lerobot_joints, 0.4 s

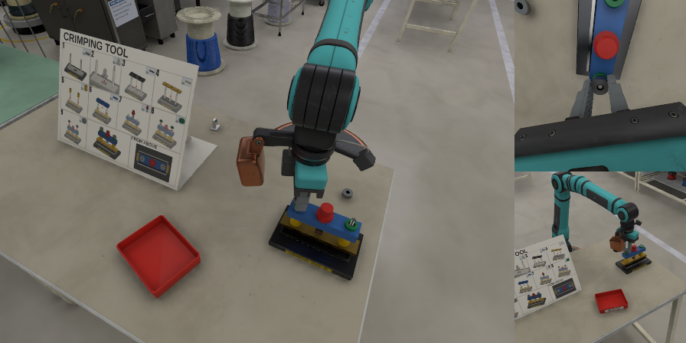R joints -12 9 86 0 84 77, 740 139 123, 0 0 -100, 91 41 0, 23. Base. Camera 1091 219 564, -61 -31 -73, -48 88 3
{"j1.pos": -11.5, "j2.pos": 9.2, "j3.pos": 86.5, "j4.pos": 0.0, "j5.pos": 84.2, "j6.pos": 77.2, "grip.pos": 21, "forward.pos": 0.0, "left.pos": 0.0, "turn_left.pos": 0.0}

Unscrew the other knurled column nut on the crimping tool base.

{"j1.pos": -11.4, "j2.pos": 9.1, "j3.pos": 86.6, "j4.pos": 0.3, "j5.pos": 83.9, "j6.pos": 18.4, "grip.pos": 0, "forward.pos": 0.1, "left.pos": 0.2, "turn_left.pos": 0.0}
